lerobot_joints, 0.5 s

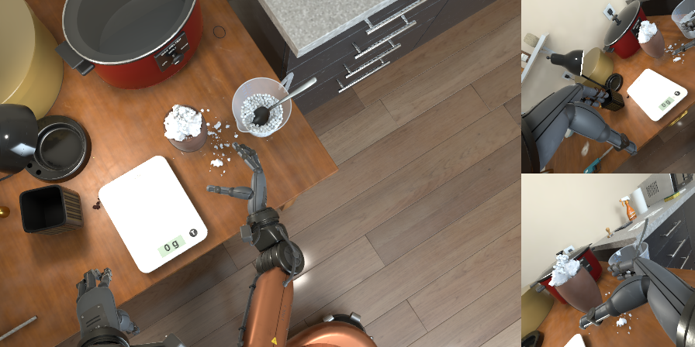R joints -47 103 -69 95 31 -42 130, 678 -108 143, 87 46 -17, 47 -88 0, 81, tips 12 -11 103, 17 88 104, 3 89 105, -11 90 102. L joints -17 23 -10 104 -46 25 39, 548 146 306, 0 0 -100, -100 0 0, 81, tips 13 10 103, 18 -89 104, 3 -89 105, -11 -90 102. Torso joints 103. Camera 487 -66 1045, 16 -10 -98, -53 -85 1
{"right_j1.pos": -47.2, "right_j2.pos": 103.1, "right_j3.pos": -69.2, "right_j4.pos": 94.5, "right_j5.pos": 30.9, "right_j6.pos": -42.3, "right_j7.pos": 130.1, "right_grip.pos": 100, "right_thumb_x.pos": 12.5, "right_thumb_y.pos": -10.7, "right_thumb_z.pos": 103.2, "right_index_x.pos": 17.5, "right_index_y.pos": 88.4, "right_index_z.pos": 104.5, "right_middle_x.pos": 2.8, "right_middle_y.pos": 89.2, "right_middle_z.pos": 104.9, "right_ring_x.pos": -10.8, "right_ring_y.pos": 89.9, "right_ring_z.pos": 102.2, "left_j1.pos": -17.2, "left_j2.pos": 22.5, "left_j3.pos": -10.0, "left_j4.pos": 103.7, "left_j5.pos": -45.6, "left_j6.pos": 25.1, "left_j7.pos": 39.3, "left_grip.pos": 100, "left_thumb_x.pos": 12.6, "left_thumb_y.pos": 10.3, "left_thumb_z.pos": 103.3, "left_index_x.pos": 17.8, "left_index_y.pos": -89.0, "left_index_z.pos": 104.3, "left_middle_x.pos": 3.4, "left_middle_y.pos": -89.5, "left_middle_z.pos": 105.3, "left_ring_x.pos": -10.6, "left_ring_y.pos": -90.1, "left_ring_z.pos": 102.1, "t1.pos": 103.0}

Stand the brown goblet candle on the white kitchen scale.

{"right_j1.pos": -35.5, "right_j2.pos": 104.5, "right_j3.pos": -61.9, "right_j4.pos": 77.3, "right_j5.pos": 39.3, "right_j6.pos": -43.1, "right_j7.pos": 113.1, "right_grip.pos": 100, "right_thumb_x.pos": 12.5, "right_thumb_y.pos": -10.7, "right_thumb_z.pos": 103.3, "right_index_x.pos": 17.5, "right_index_y.pos": 89.1, "right_index_z.pos": 104.5, "right_middle_x.pos": 2.9, "right_middle_y.pos": 89.4, "right_middle_z.pos": 104.9, "right_ring_x.pos": -10.7, "right_ring_y.pos": 89.4, "right_ring_z.pos": 101.9, "left_j1.pos": -17.3, "left_j2.pos": 22.9, "left_j3.pos": -10.5, "left_j4.pos": 104.2, "left_j5.pos": -46.2, "left_j6.pos": 24.3, "left_j7.pos": 40.0, "left_grip.pos": 100, "left_thumb_x.pos": 12.6, "left_thumb_y.pos": 10.3, "left_thumb_z.pos": 103.3, "left_index_x.pos": 17.8, "left_index_y.pos": -89.0, "left_index_z.pos": 104.3, "left_middle_x.pos": 3.4, "left_middle_y.pos": -89.5, "left_middle_z.pos": 105.3, "left_ring_x.pos": -10.6, "left_ring_y.pos": -90.1, "left_ring_z.pos": 102.1, "t1.pos": 107.6}
